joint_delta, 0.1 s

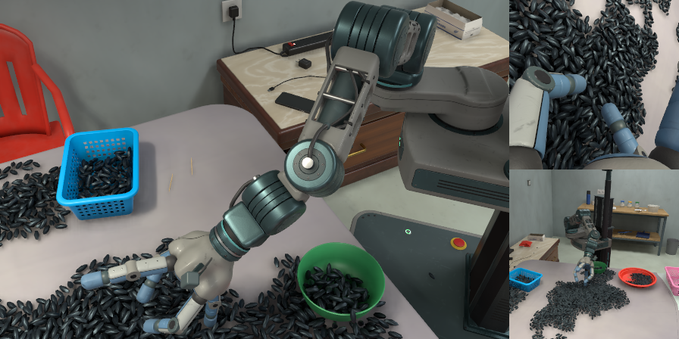R joints -14 -67 56 74 32 7 117, 495 619 799, 60 47 -64, 61 -79 0, 34, tips 0 -26 157, 124 0 138, 0 26 158, -123 0 138. Torso joints 493. Camera 207 971 1488, 23 -69 -68, -95 -32 0

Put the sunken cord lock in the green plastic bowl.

R508489494513502495505501i500500500m500500500r500500500
